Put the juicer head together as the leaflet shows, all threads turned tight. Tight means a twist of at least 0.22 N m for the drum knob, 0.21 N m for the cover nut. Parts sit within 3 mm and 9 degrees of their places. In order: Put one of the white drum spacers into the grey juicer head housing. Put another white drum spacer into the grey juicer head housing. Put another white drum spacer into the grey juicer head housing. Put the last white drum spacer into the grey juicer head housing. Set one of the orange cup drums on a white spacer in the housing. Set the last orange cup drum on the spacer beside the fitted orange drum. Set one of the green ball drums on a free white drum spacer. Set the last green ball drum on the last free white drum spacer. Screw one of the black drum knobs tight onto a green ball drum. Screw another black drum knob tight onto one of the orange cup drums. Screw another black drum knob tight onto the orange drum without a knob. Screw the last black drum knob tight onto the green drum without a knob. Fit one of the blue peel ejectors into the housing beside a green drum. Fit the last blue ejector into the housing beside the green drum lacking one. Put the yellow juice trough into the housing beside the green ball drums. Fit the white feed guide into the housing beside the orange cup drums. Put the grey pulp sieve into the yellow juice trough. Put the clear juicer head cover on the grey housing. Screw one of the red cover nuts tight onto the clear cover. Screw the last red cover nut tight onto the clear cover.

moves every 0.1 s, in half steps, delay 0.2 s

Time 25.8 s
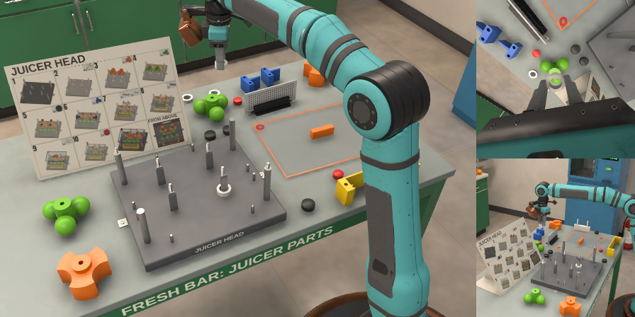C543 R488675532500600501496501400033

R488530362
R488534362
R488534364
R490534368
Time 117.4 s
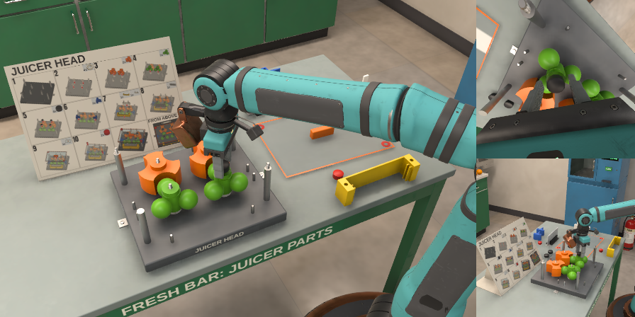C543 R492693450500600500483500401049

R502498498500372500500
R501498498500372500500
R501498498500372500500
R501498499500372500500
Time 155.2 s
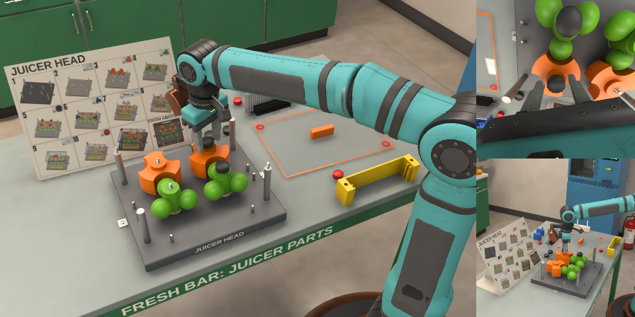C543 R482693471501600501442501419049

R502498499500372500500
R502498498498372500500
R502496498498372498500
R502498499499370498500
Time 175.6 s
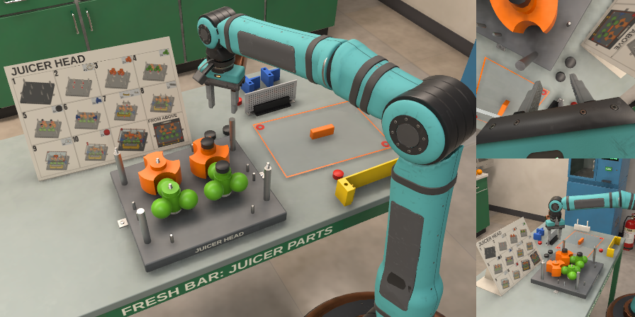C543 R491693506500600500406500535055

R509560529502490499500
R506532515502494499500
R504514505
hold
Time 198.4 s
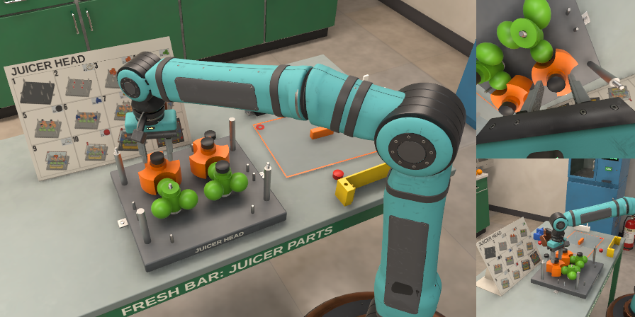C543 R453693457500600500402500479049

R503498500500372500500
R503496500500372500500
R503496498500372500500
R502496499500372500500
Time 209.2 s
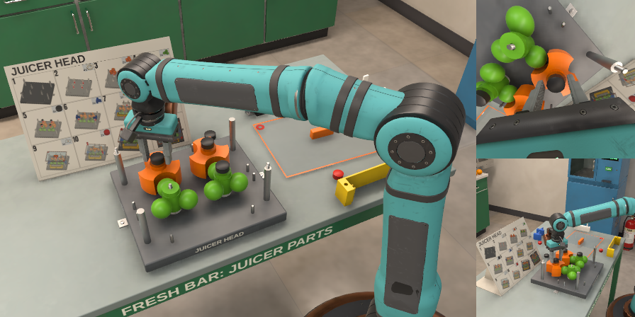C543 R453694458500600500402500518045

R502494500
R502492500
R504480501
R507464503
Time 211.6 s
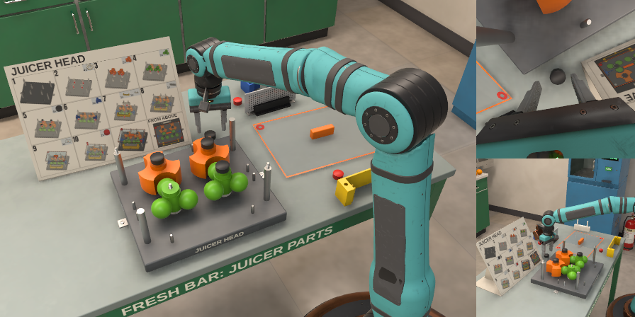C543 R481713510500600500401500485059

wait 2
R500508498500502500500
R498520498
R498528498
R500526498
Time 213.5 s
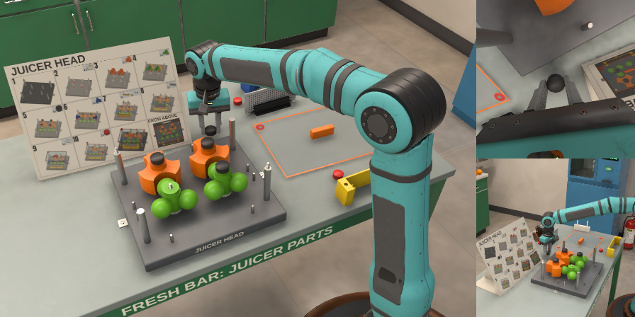C543 R481713509500600500402500481032

R495390470500454500500
R492414460500440500500
R490440451500426500500
R488464442499414502500
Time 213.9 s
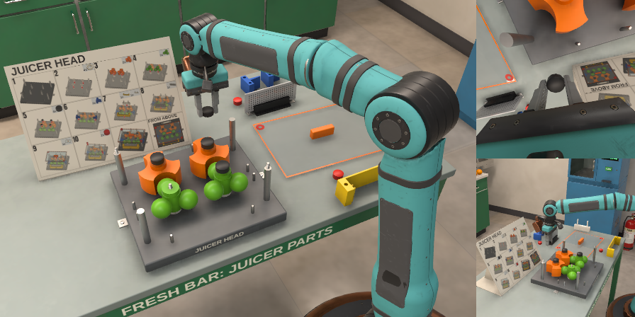C543 R480693505500600500409501459032

R488478436499406502500
R487486434500402500500
R486488434500402500500
R486488434500402500500
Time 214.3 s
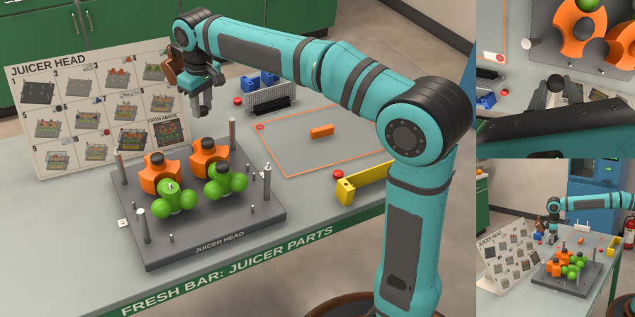C543 R477686494500600500444500417032

R486490435498400501500
R486494433498400500500
R487494433498400500500
R486496434500400500500
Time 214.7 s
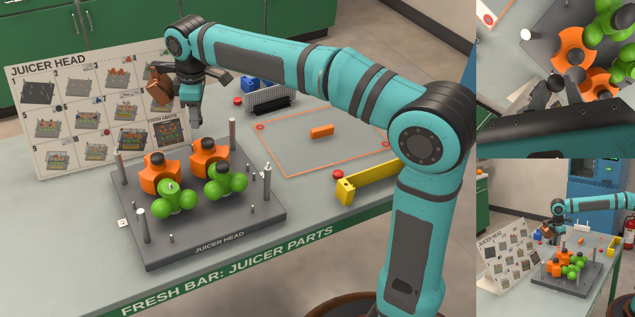C543 R474685482500600501504501400032

R485500434500400500500
R486502434500400500500
R487502433498402499500
R488502434499402499500
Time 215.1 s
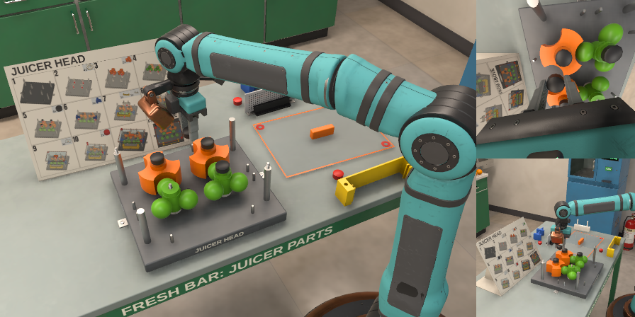C543 R471685470500600501562500422032

R487504434499400498500
R486504434498400501500
R487504435498400501500
R486506435498400500500
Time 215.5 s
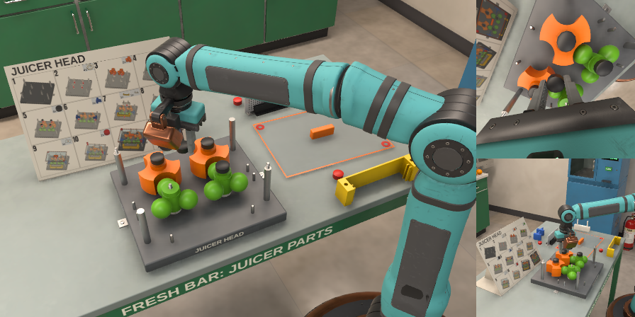C543 R468686458501600501597500474032

R486508434500402500500
R486510436500404500500
R487508438500408500500
R489506448500422500500
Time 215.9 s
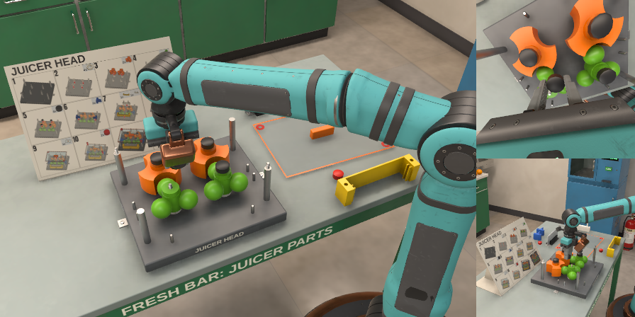C543 R465688446500600500593500536032

R493504460500440500500
R498502475499462502500
R500500486499480501500
hold
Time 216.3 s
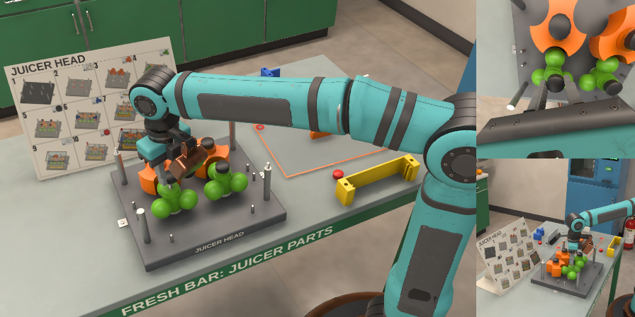C543 R463689437500600501567499574032

R500496497500498500500
R502496499
hold
hold
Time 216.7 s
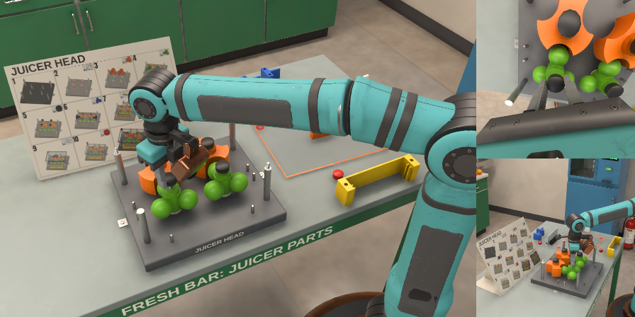C543 R463689436500600500563500578032

R503500500
R502502499
R502504499
R502504499
R503506500
R503508500
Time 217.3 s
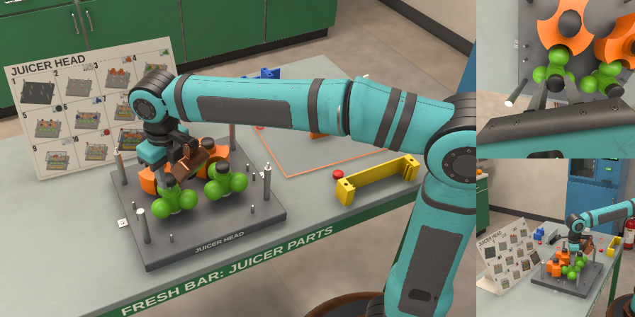C543 R463690436500600500563500578032

R504508499
R503506497500506500504
R503502500500544500500
R503500500500588500500
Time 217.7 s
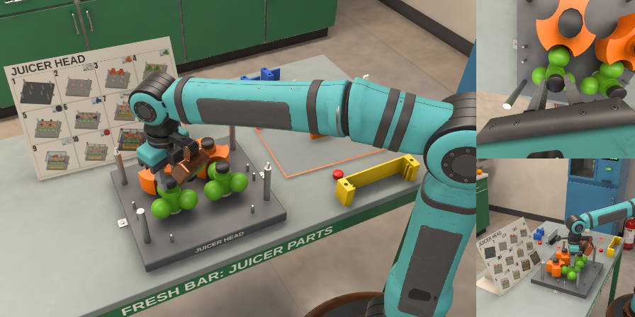C543 R463692436500600500563500578032

R503500500500620500500
R504500501500628500500
R504500500500630500500
R504500499500630500500
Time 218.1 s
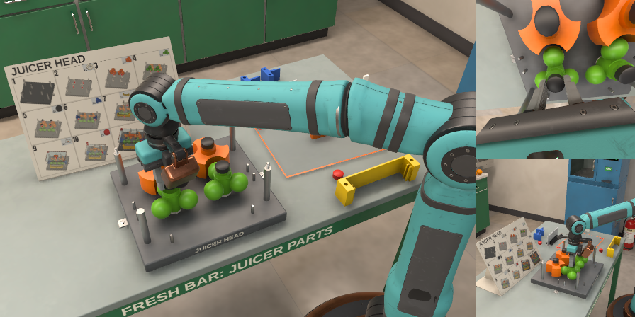C543 R463692436500600500590500544032

R504500500500632500500
R506500499500632500500
R506500500500630500500
R506500498500630500500
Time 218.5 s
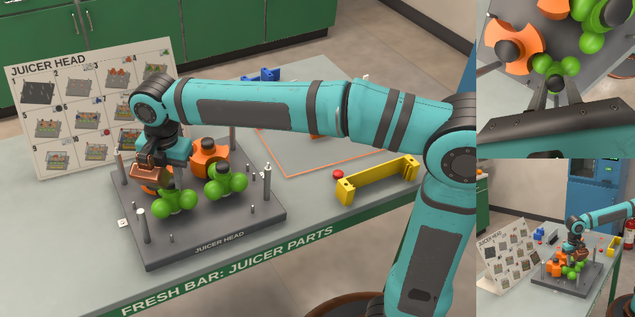C543 R463692436500600500594500465033

R506500500500630500500
R506500499500632500500
R505500498500632500500
R506500499500630500500
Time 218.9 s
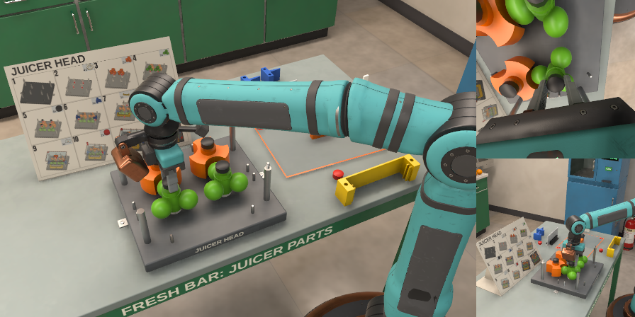C543 R463692436500600500538500408033

R506500498500630500500
R506500499500630500500
R505500498500632500500
R505500496500630500500
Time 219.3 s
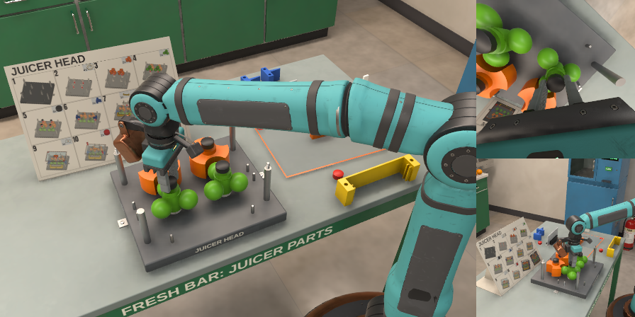C543 R463692436500600500459500409033

R505500497499630499500
R504500498498630499500
R505500497498632499500
R504500498500632500500
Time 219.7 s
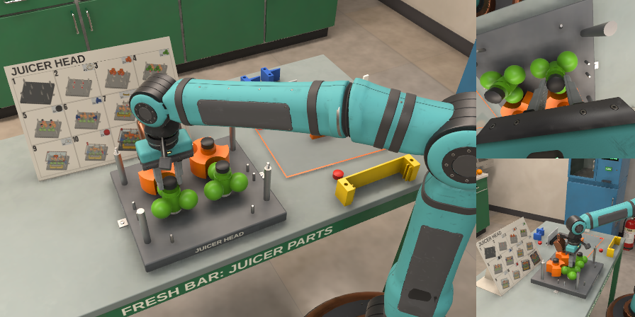C543 R463692436500600500405500468033

R504500498500630500500
R503500497500630500500
R504500498500630500500
R503500497500632500500
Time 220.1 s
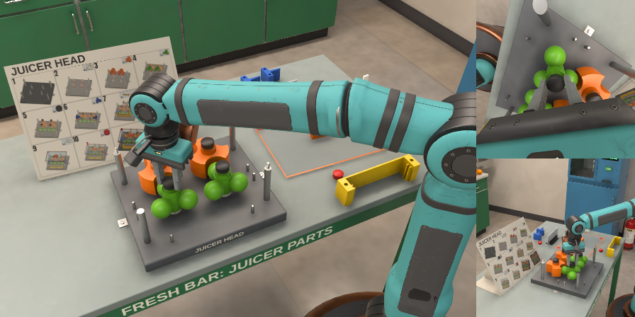C543 R463692436500600500412500547033

R504500498498630499500
R503500499498598499500
R502500499500554500500
hold
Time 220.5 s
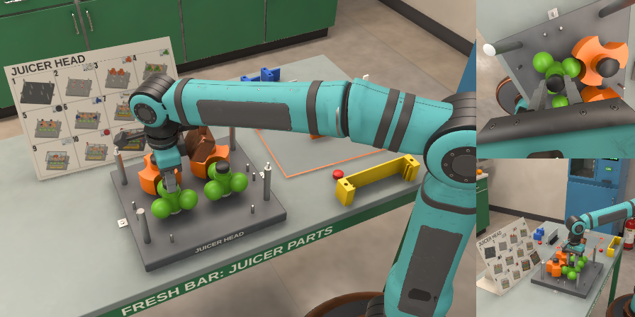C543 R463692436500600500474500597033

hold
hold
R504498498498456500516
R504498498498410500500
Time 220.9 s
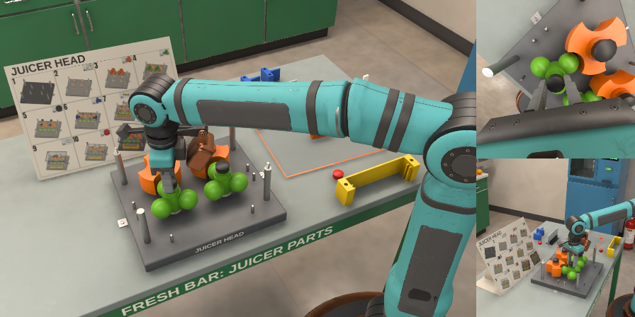C543 R463692436500600500498500600033

R504498498500378500500
R504496499500372500500
R503496499500372500500
R503496500500370500500
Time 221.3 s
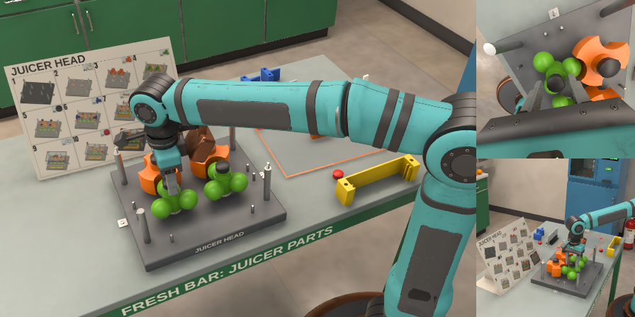C543 R463692436500600500455500589049

R503498500501370502500
R504498498501372502500
R504498499501372502500
R502498500500372500500
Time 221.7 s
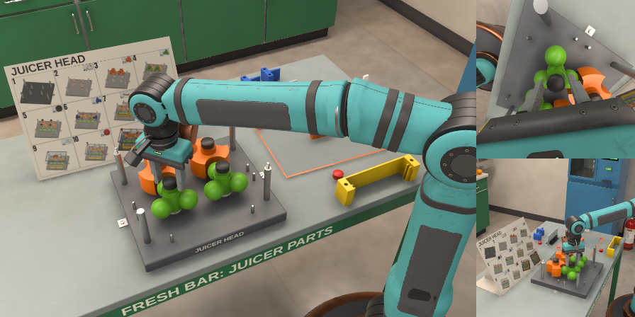C543 R463692436501600500404501528049

R502498500500372500500
R503496499500372500500
R503496499499370502500
R503496500499370501500
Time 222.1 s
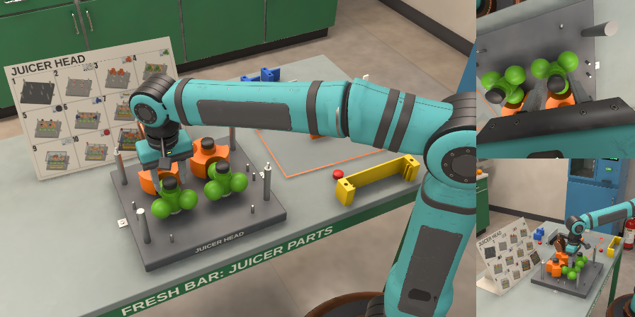C543 R463693436500600500413500450049

R503498500500372500500
R502498499500372500500
R501498498500372500500
R502498498500372500500
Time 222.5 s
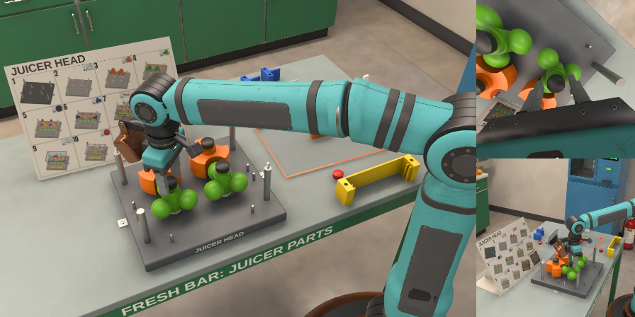C543 R463692436500600500477500403049

R502498498500372500500
R504496500499372502500
R503496499499372502500
R503496500500370500500
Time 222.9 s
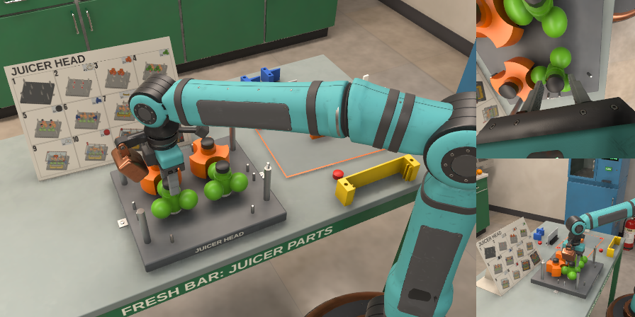C543 R463693436500600500555500416049

R502498499500370500500
R502498499500372500500
R502498500500372500500
R502498500500372500478
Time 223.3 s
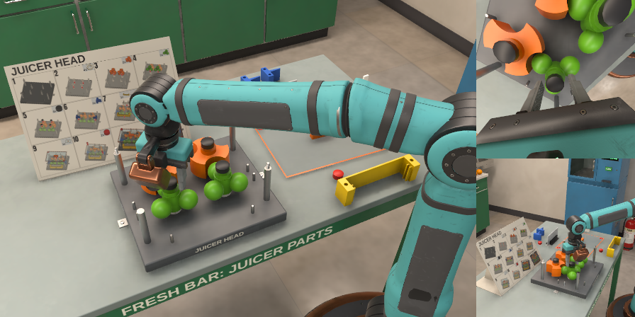C543 R463692436500600500599500483049

R502498500500428500500
R503498499500516500500
R504498500500590500500
R504498500500622500500
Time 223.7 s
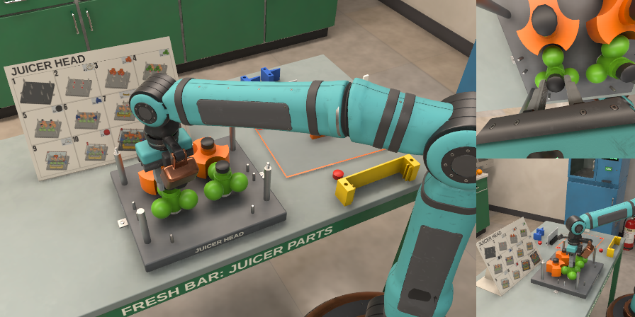C543 R463692436500600500585500553033

R504498499500630500500
R504498501500632500500
R504498500500630500500
R504498499500630500500
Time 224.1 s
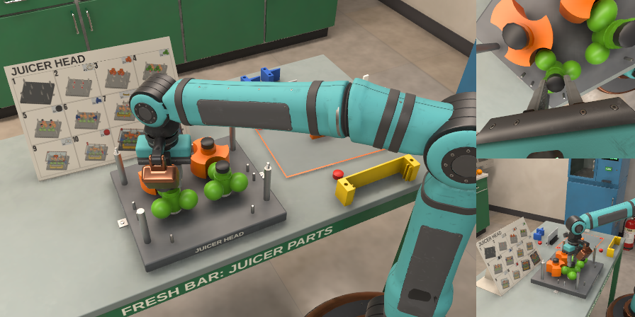C543 R463692436500600500600500493033

R504498500499630498500
R504498499499632498500
R506498499498632499500
R505498498500632500500
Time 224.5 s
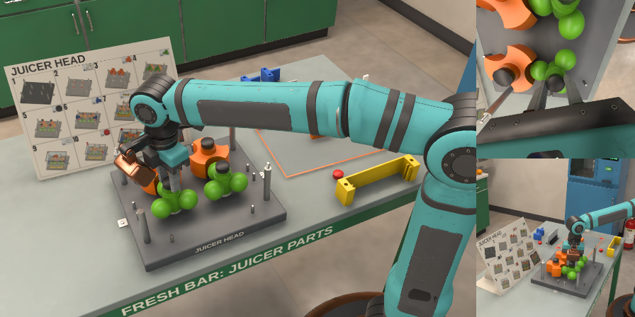C543 R463693436500600500563500423033

R506498500500630500500
R506498498500630500500
R506498499500630500500
R506498498499632498500
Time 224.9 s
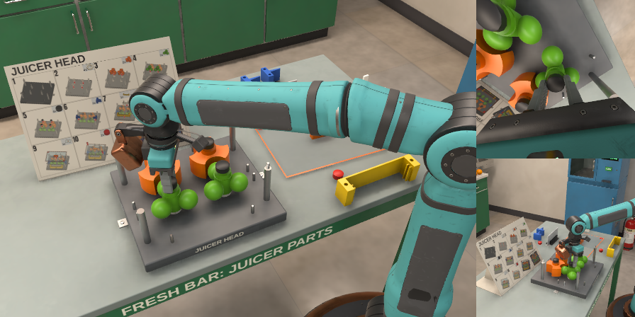C543 R463693436500600500487500401033

R506498499499632498500
R506498497499632499500
R506498499500630500500
R505498498500630500500
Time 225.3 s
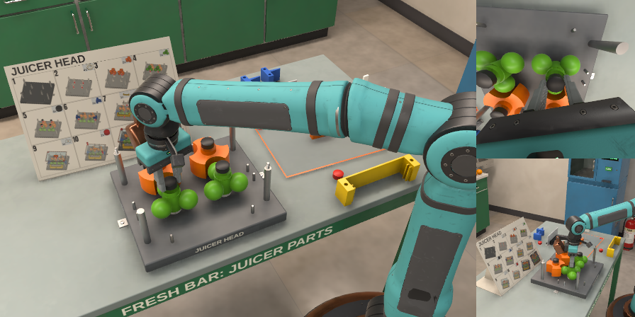C543 R463693436500600500419500442033

R505498497500630500500
R504498498500632500500
R504498497500632500500
R504498498500630500500
